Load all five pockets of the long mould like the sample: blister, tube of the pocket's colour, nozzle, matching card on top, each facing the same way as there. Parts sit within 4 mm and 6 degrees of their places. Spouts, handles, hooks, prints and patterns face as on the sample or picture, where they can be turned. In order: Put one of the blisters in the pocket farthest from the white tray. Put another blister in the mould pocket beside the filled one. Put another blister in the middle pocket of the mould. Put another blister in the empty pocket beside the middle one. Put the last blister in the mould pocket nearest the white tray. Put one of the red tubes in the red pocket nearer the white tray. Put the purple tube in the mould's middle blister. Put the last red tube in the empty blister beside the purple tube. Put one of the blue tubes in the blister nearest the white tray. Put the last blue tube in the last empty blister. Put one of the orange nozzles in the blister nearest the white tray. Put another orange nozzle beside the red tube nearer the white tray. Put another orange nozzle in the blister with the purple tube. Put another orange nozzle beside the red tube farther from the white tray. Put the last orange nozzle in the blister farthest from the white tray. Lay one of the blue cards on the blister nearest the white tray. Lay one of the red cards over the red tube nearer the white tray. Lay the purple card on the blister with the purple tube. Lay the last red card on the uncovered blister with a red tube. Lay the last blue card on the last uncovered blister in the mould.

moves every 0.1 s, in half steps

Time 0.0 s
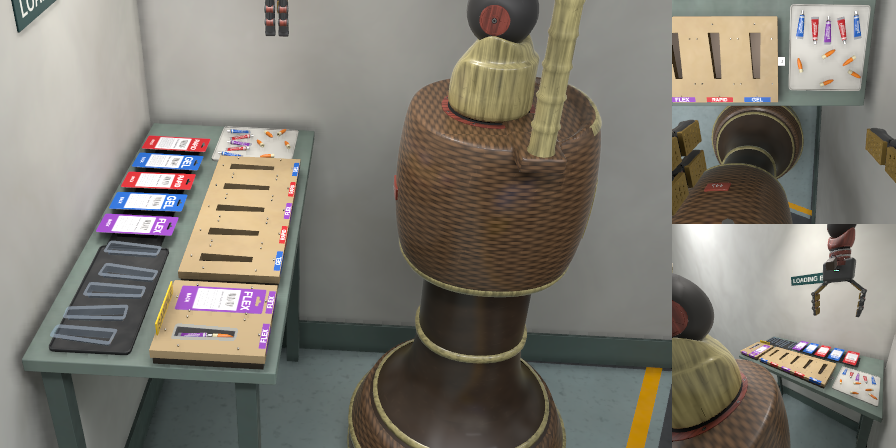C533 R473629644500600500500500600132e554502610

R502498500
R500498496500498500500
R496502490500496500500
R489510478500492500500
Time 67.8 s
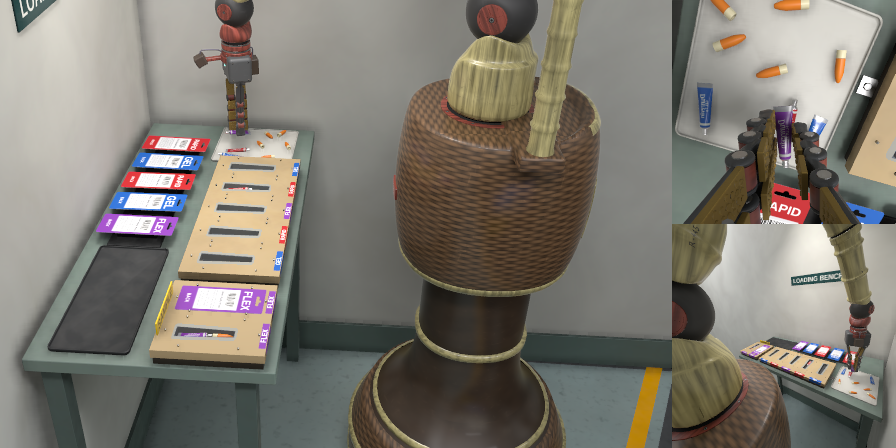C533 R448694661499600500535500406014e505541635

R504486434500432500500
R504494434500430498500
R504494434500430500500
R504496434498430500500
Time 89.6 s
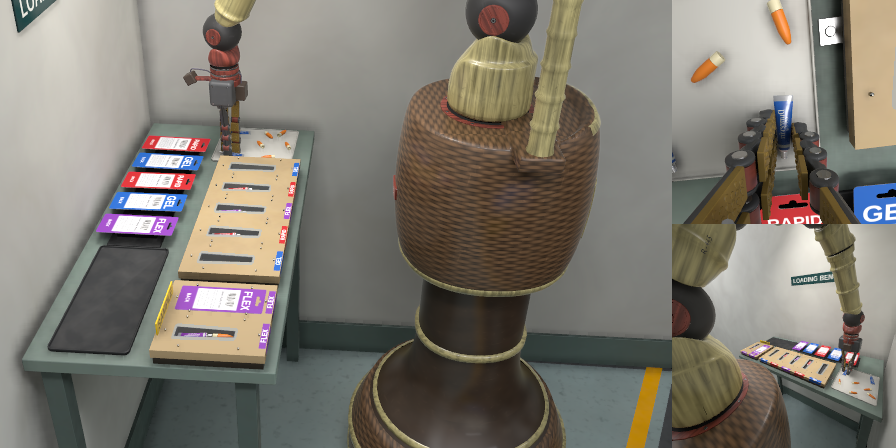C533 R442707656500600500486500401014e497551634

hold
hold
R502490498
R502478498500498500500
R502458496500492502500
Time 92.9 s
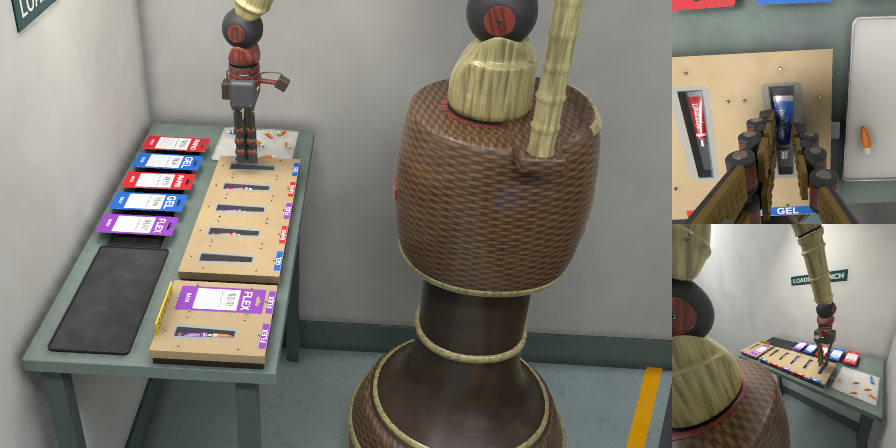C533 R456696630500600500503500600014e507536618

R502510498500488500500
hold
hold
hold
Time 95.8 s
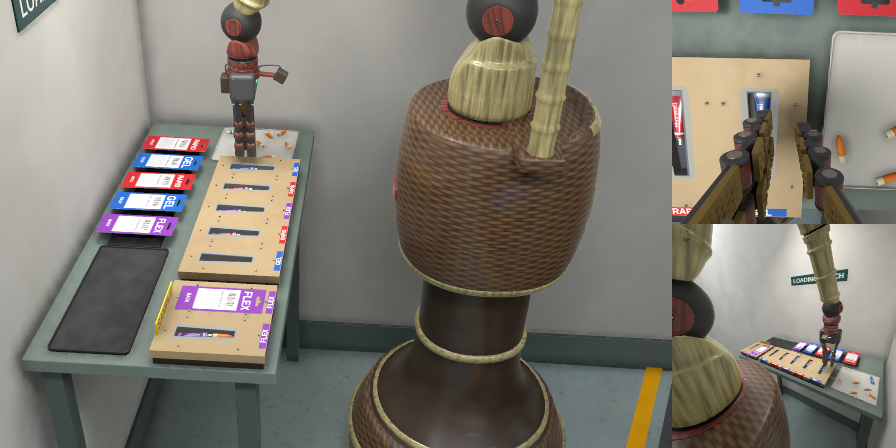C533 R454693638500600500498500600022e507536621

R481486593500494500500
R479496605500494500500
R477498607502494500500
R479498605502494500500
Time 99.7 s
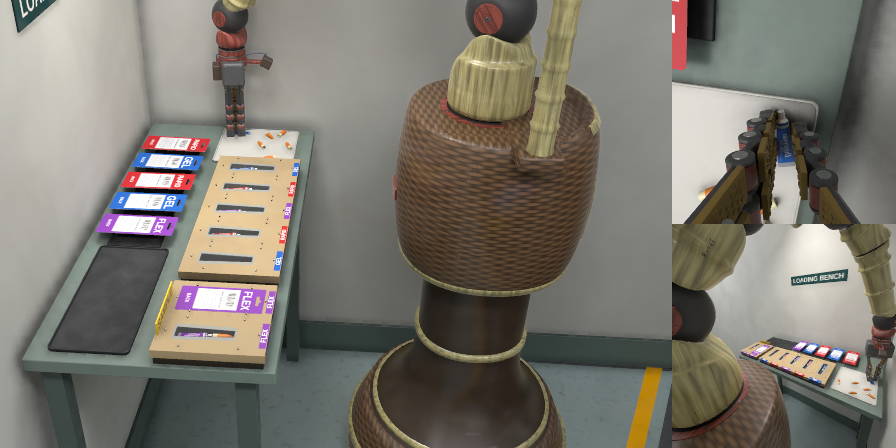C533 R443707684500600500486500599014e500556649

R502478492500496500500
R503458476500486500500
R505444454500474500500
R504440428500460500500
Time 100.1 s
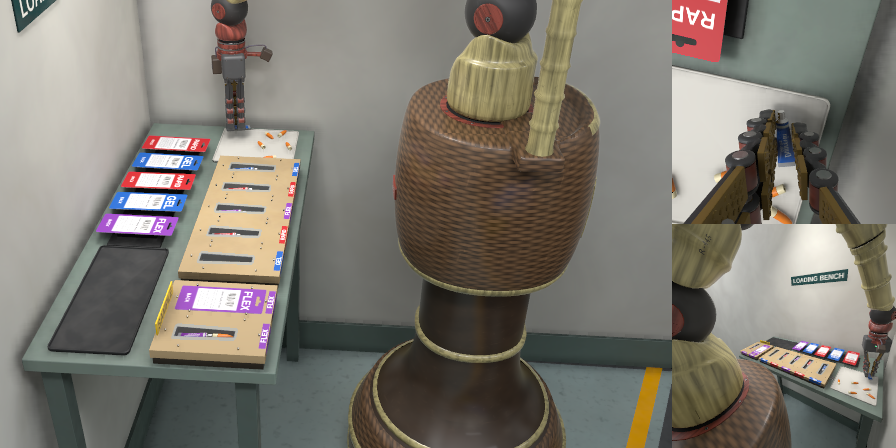C533 R443699679500600500476500597014e502550645

R507450406500446500500
R507470394500438500500
R508486390500434500500
R508496390498434500500
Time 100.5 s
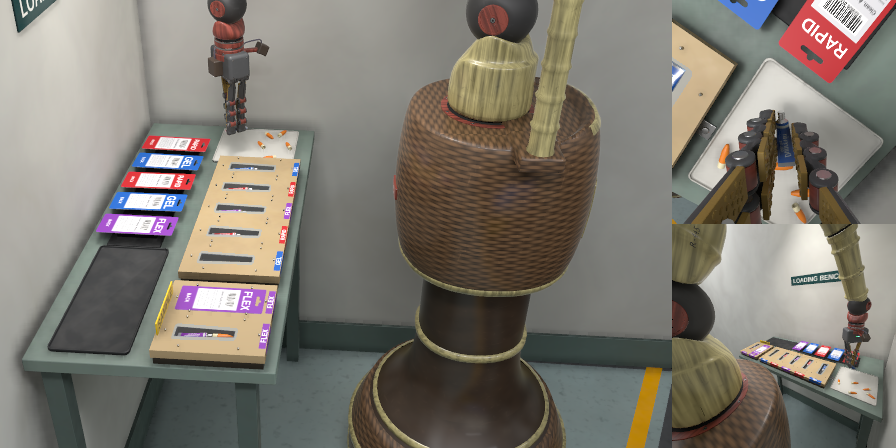C533 R445693657500600501437499578014e504541632

R508496390498434500500
R510496388498434500500
R508496388498434500500
R510496388498434500500
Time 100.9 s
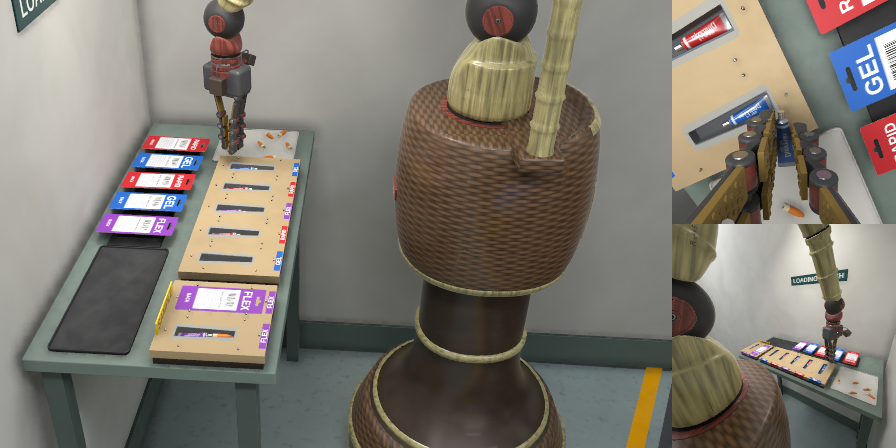C533 R446693634500600500408500539014e504537619

R510498388498434500500
R508498388498434500500
R508496388498434500500
R508496390498434500500
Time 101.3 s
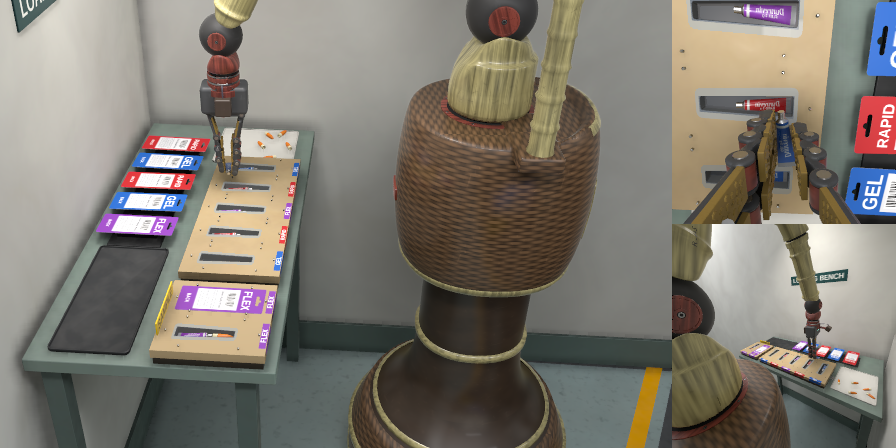C533 R448693609500600501401500490014e504535605

R508498390498434500500
R508498390498434500500
R508498390498434500500
R508496390498434500500
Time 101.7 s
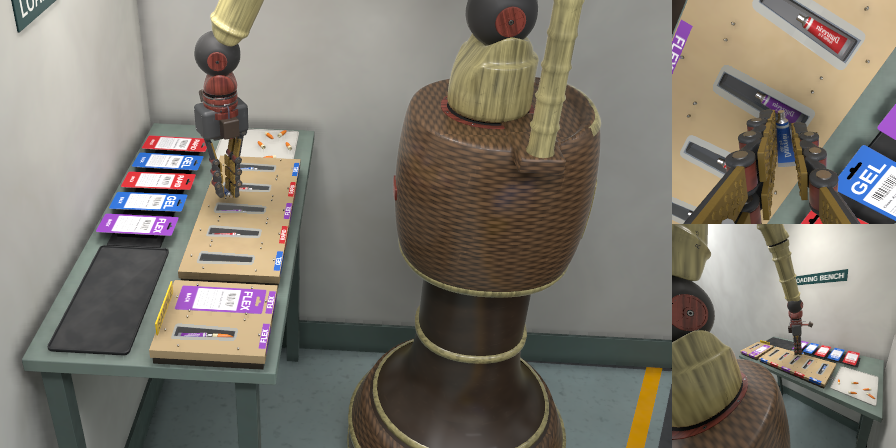C533 R449693585500600501417501444014e505535592

R507496392498434500500
R507498392498434500500
R507498392496434500500
R505498400496440500500
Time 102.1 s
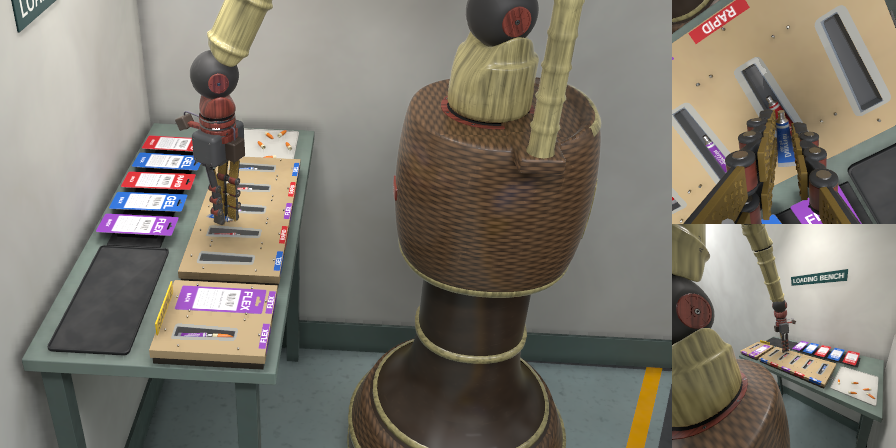C533 R451693561500600501454501411014e506536578

R505500412498446500500
R504508428498456500500
R504516446498468500500
R503516468498480500500
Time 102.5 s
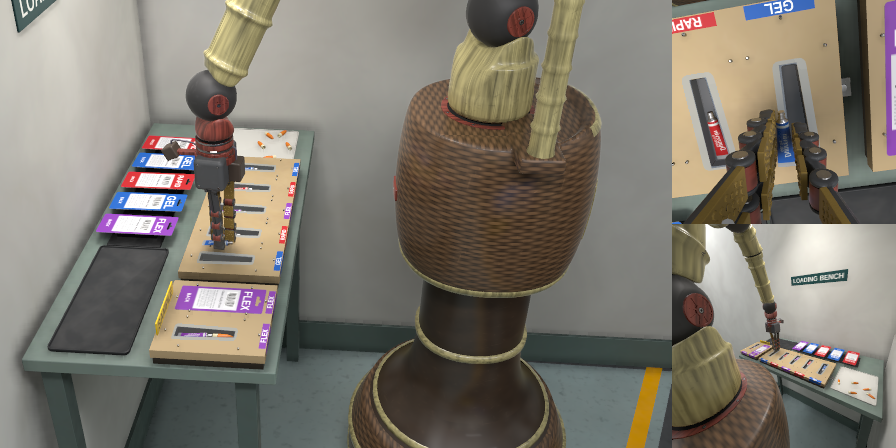C533 R452695545500600501486501401014e506539569

R503510484498490500500
R502502496498496500500
R502498500
hold
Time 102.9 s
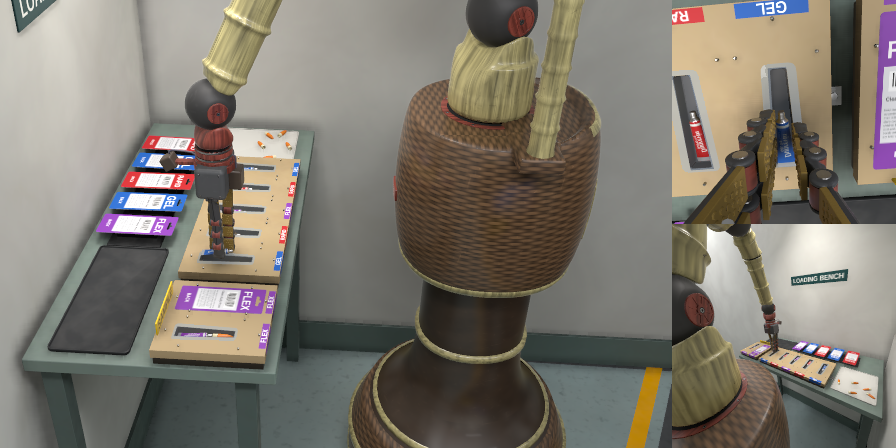C533 R452697543500600500491500400014e506541567

hold
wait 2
R500496504
R502496506
hold
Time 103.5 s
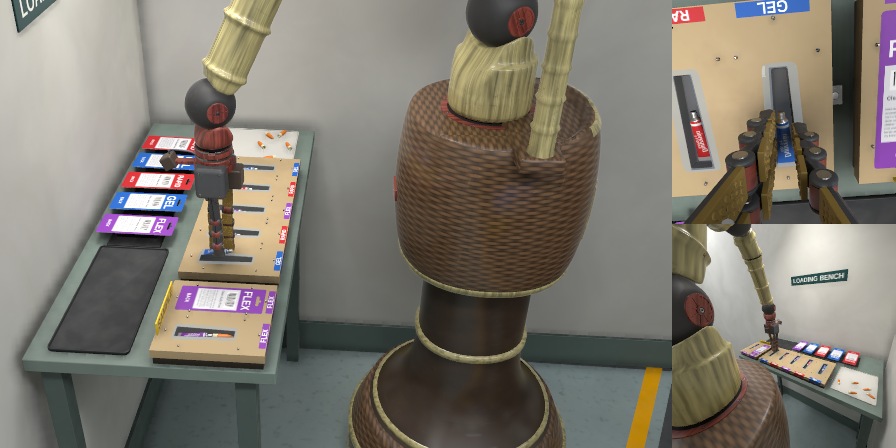C533 R452697543500600500491500400014e505541568

R502498502
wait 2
R502498502
R500502502
R500506502
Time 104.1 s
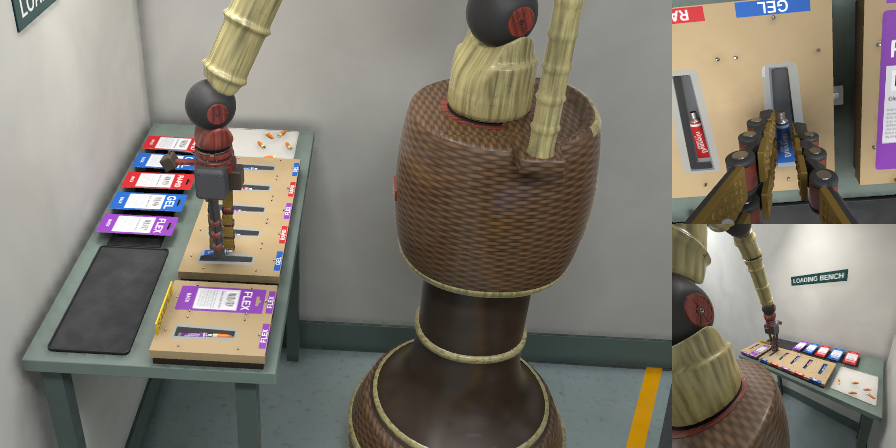C533 R451698543500600500491500400014e505541567

R502508502
R502506502
R502500502500500500505
hold
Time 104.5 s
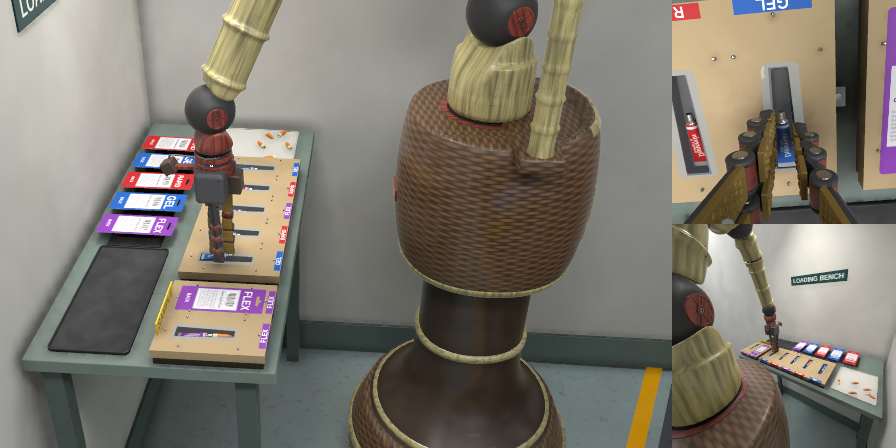C533 R451700543500600500491500400014e504543567

R502496502
hold
hold
hold
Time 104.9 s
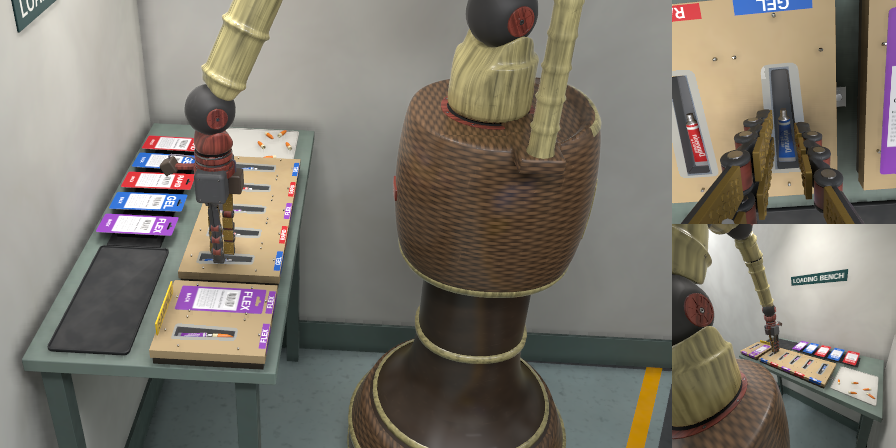C533 R451700543500600500491500400019e504543567

hold
hold
R502488504
R502480512498502500500
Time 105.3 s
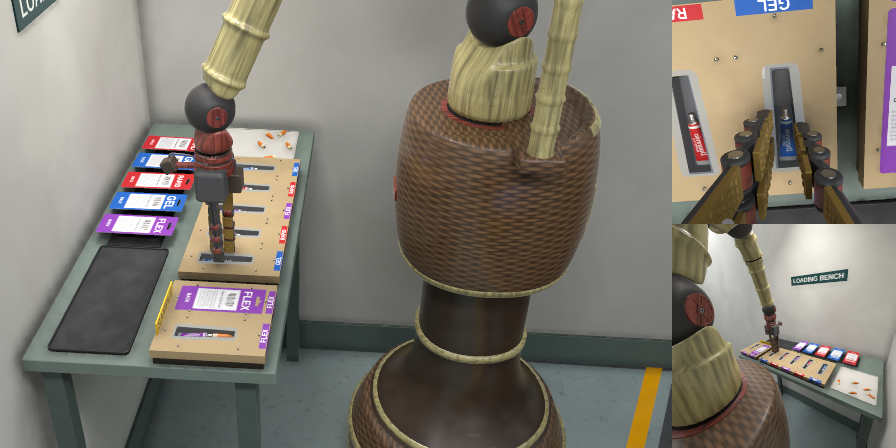C533 R451698544500600500491500400019e504542567

R503468530498508502500
R506464552500512500500
R508472576500516500500
R507486596500522500500
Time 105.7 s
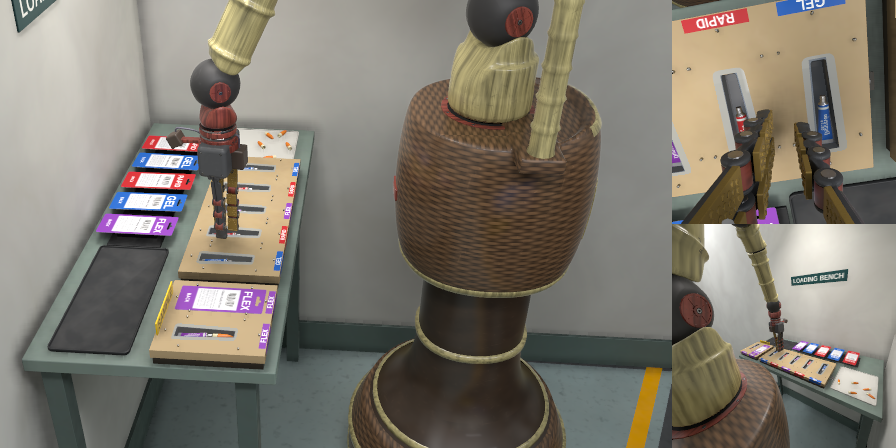C533 R452693556500600499481499402019e507536574

R509496608500524500500
R508496610502524500500
R510498610502524500500
R509496608502524500500
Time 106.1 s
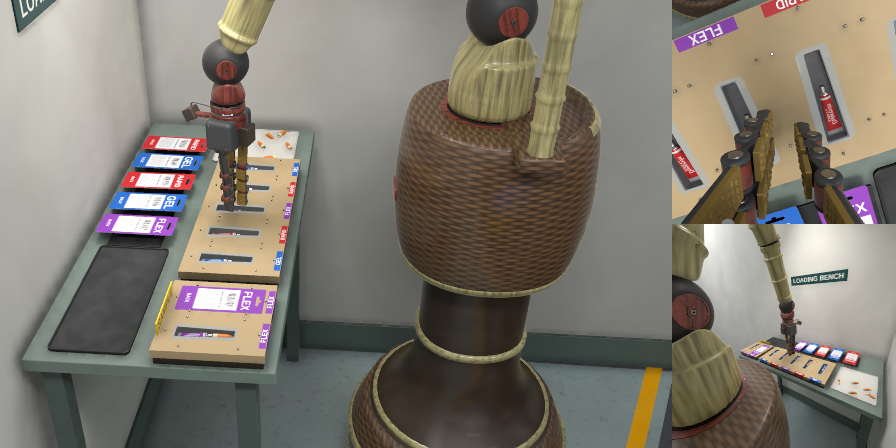C533 R454693580499600499463499407019e507534588

R508496610502524498500
R508496610502526500500
R508498610502526500500
R508498610502524500500
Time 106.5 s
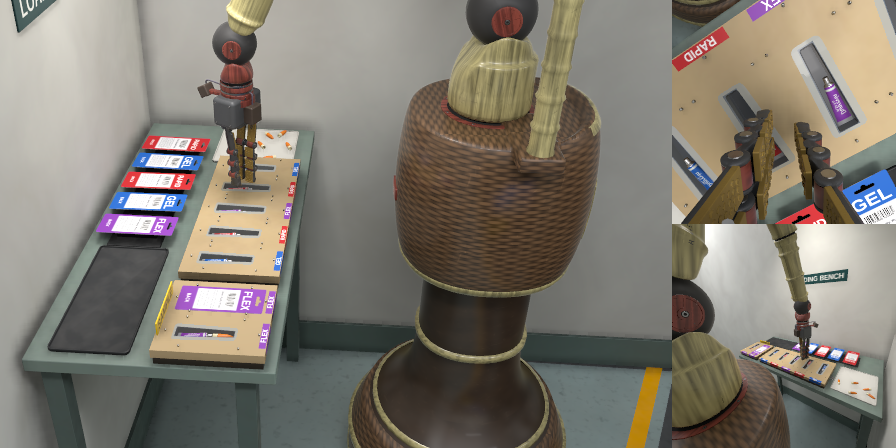C533 R455693604500600499446499416019e508533601

R508498610502524500500
R508498610502524500500
R508498610502524500500
R508498610502526500500
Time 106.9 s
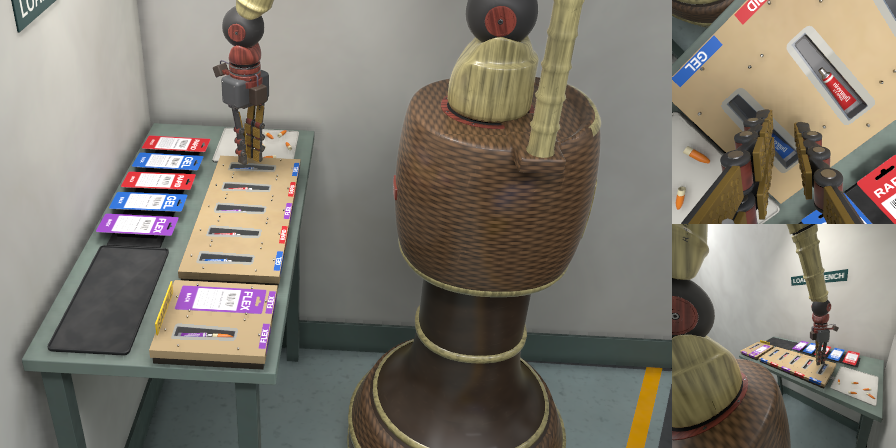C533 R457693627500600499432499427019e508533615

R508496610502526500500
R506496610502524500500
R507498608502524500500
R507500604502524498500
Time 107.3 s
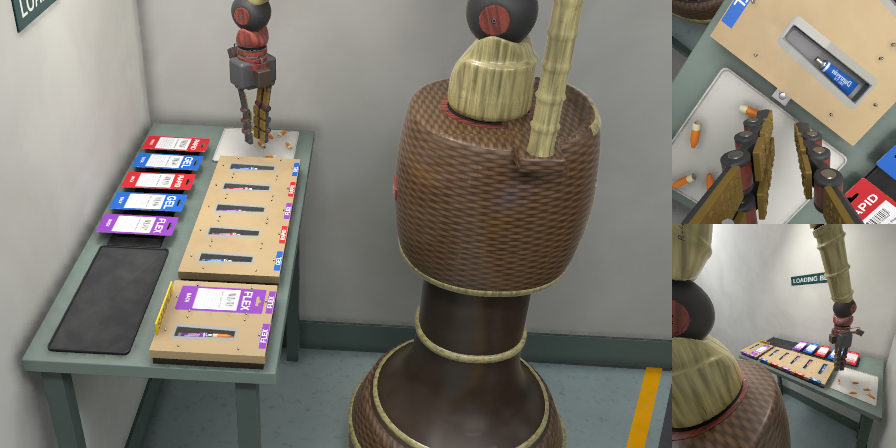C533 R458693651499600499420499440019e510535628

R507500594502522498500
R505504580502518500500
R504514560502514500500
R503522542502510500500
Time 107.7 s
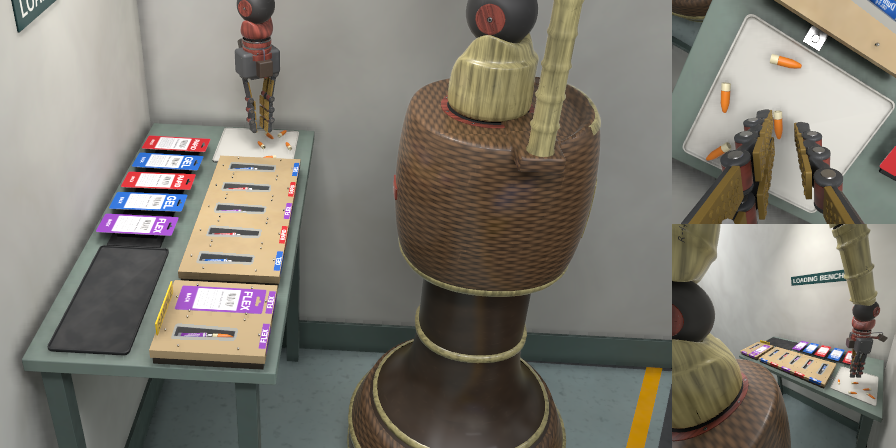C533 R459696667500600499413499451019e510539638

R501518522
R502510510502502500500
hold
hold
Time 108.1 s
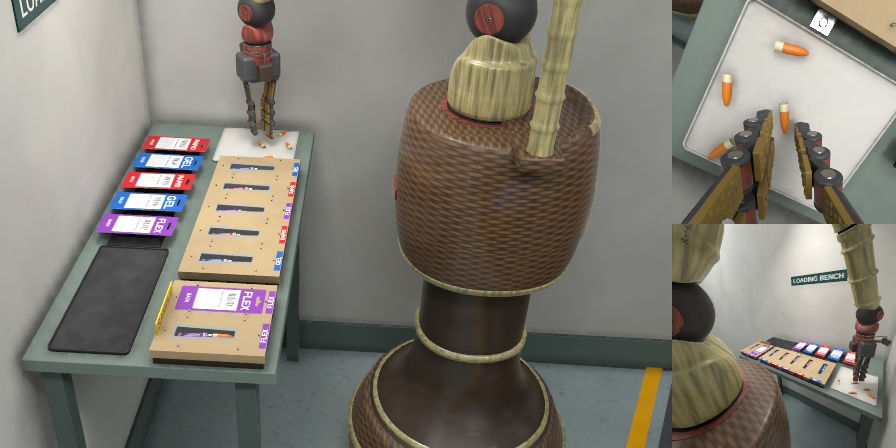C533 R459698669500600499412500452019e509542641

R502498498
hold
hold
hold
R500496496
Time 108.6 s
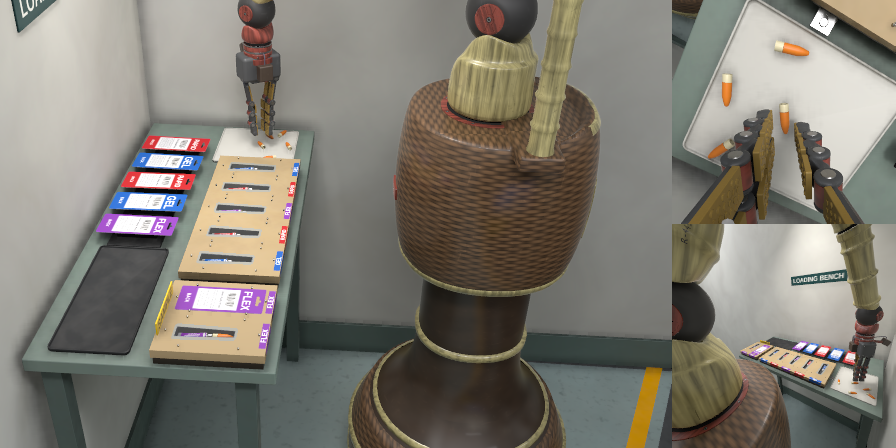C533 R459698669500600499412500452019e509542641

hold
R502496496
hold
hold
hold
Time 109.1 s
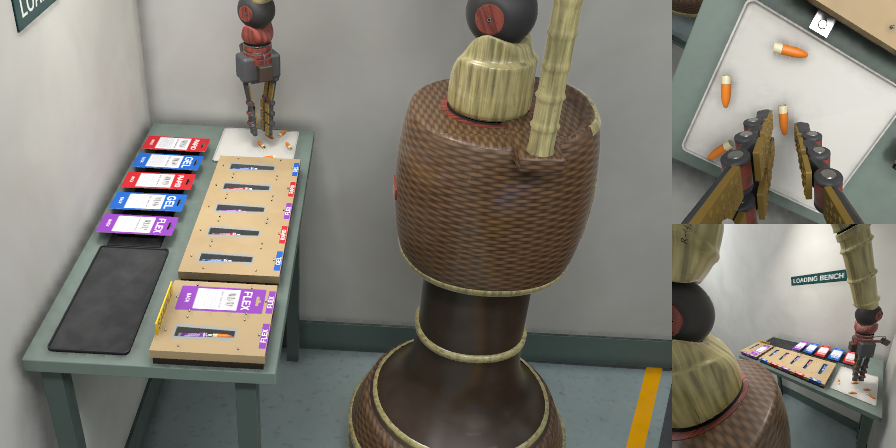C533 R459698669500600499412500452019e509542641

R504502496502498500500
R506508494502494500500
R504520494
R502526498
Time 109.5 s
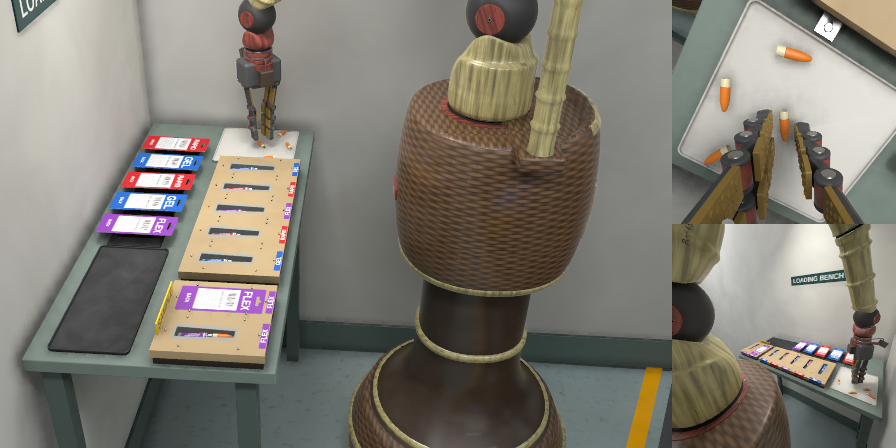C533 R460702668500600500413500450019e508543641

R502526498
R500520500500500502500
R502512498
R504506498
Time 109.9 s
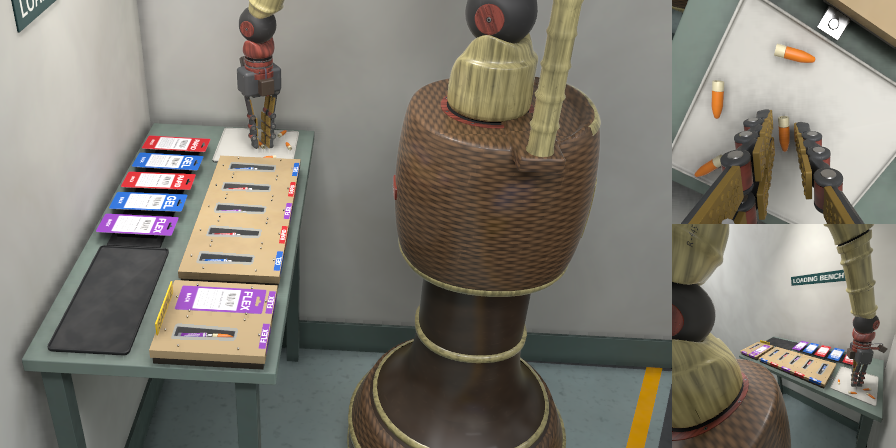C533 R459706668500600500413500450019e506547642

hold
hold
R502496498500500500491
hold
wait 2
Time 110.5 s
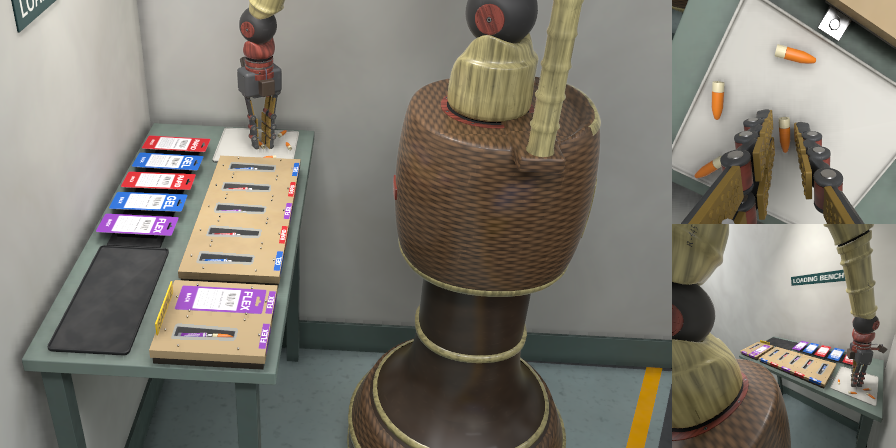C533 R460707668500600500413500450019e506547642

hold
R502496498500500500491
hold
hold
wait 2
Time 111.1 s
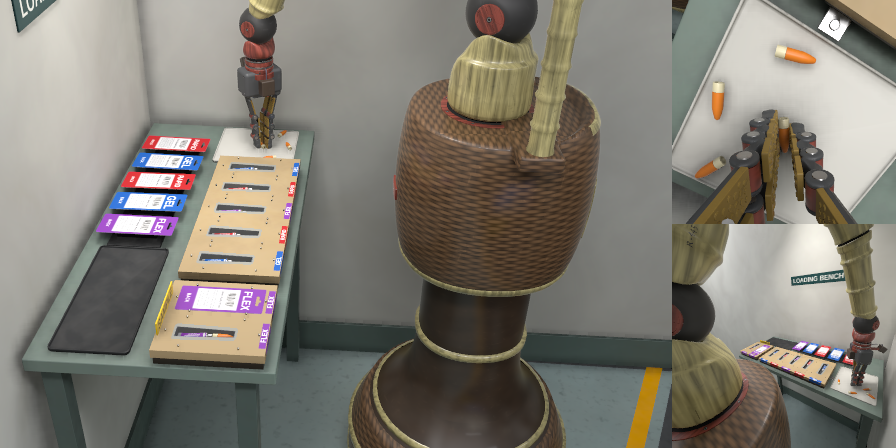C533 R460707668500600500413500450009e506547642

R500490498
R502478496500504500500
R502458488500516500500
R505442480500530500500
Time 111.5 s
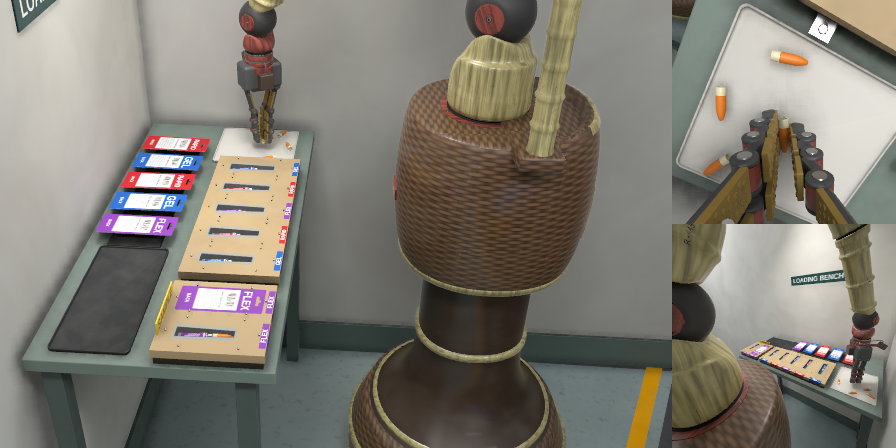C533 R460701667500600500410500457009e508544641

R505442470502546500500
R505454460500560500500
R505474454500568500500
R505488454500572500500
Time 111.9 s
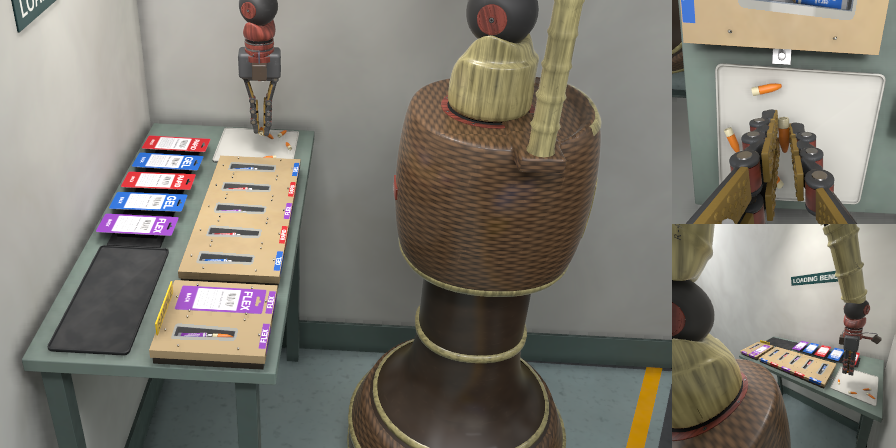C533 R461693658499600501400499501009e512536634

R508496452500574498500
R508496452498574500500
R510498452498574500500
R507496454500574500500
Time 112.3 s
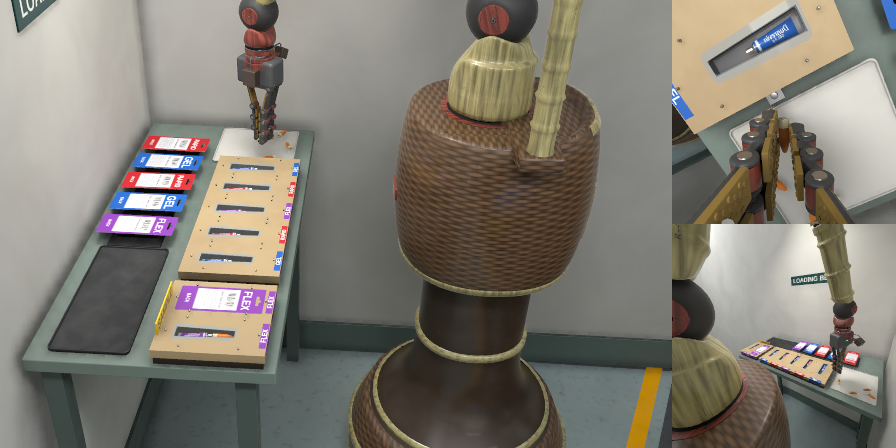C533 R462693648500600500415500553009e512534629

R507496454500574500500
R505496454500574500500
R507496454500572500500
R510498452500572500500
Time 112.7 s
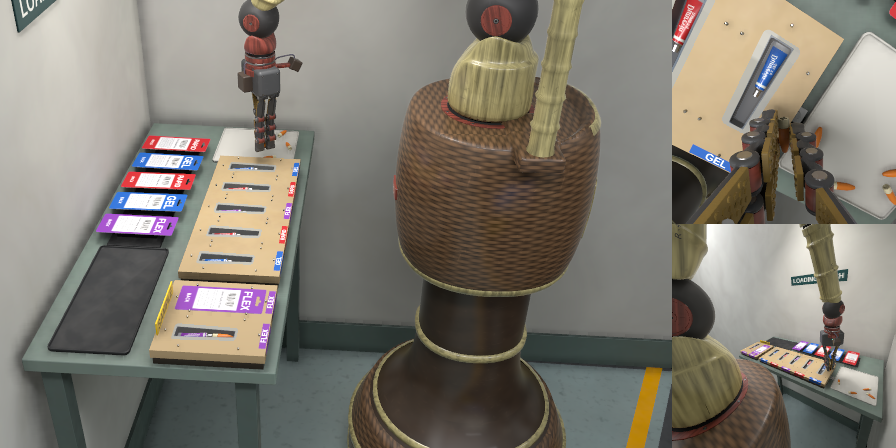C533 R463693639500600501455499589009e512533623

R507500456498568500500
R505502462498562500500
R505508470500550500500
R505516476500536500500
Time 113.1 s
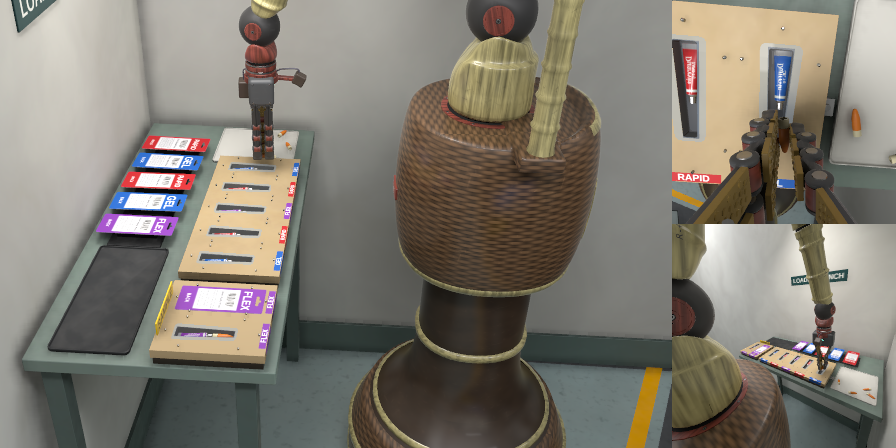C533 R464695631500600501496499600009e511532619

R504516486500524500500
R502510492500514500500
hold
R502500500
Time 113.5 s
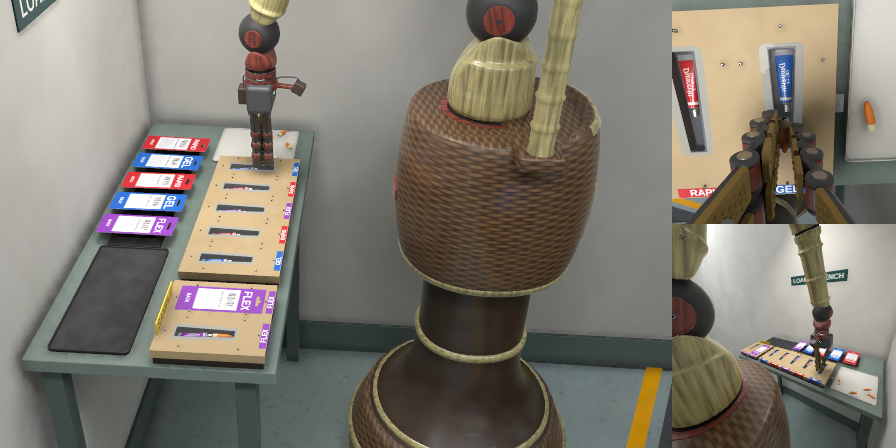C533 R464697629500600501505499600009e509534618

hold
hold
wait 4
R504498502
hold
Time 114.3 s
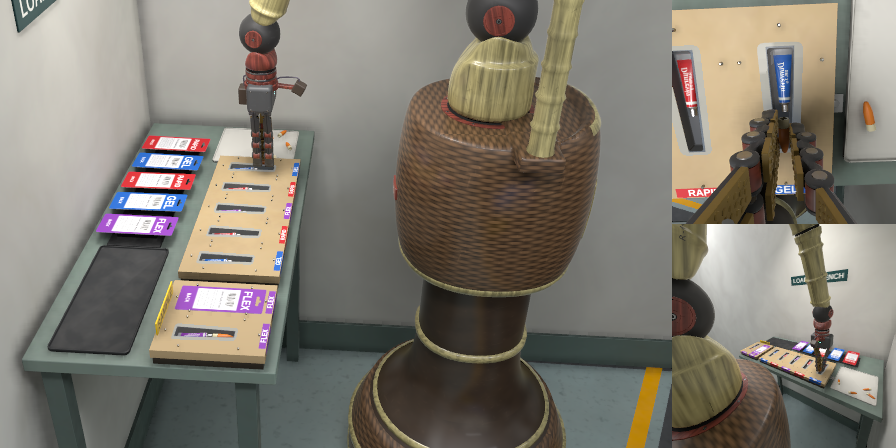C533 R465698630500600500504500600009e509535618

R502496500
hold
R502498498
R504502500
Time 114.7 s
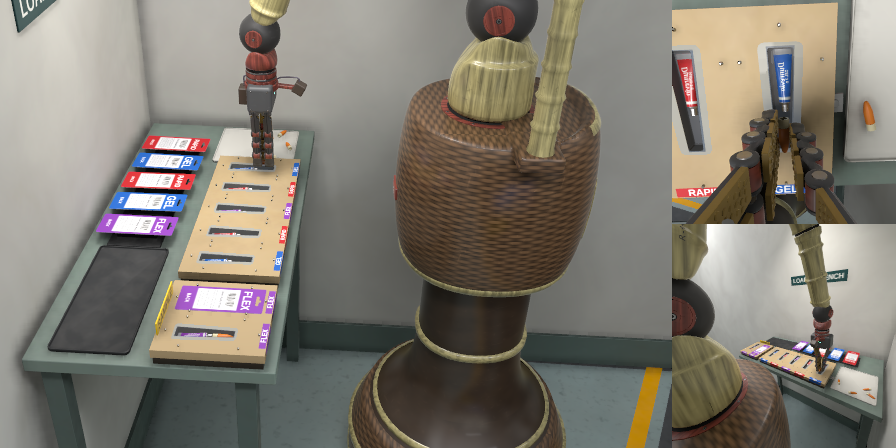C533 R465698630500600500504500600009e509534618

R504504500
R502506500
R502506500
R502504500
